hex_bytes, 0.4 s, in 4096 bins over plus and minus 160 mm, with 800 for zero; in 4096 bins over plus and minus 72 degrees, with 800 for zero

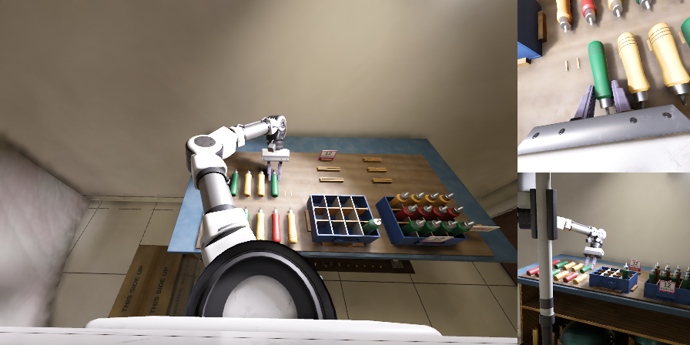R 66 625 454, -1 76 -65, -100 0 3, 30. Base. Camera 1452, 0 79 61, 100 0 0

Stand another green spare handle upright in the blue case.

95D7996F281C7AE903D72800800800
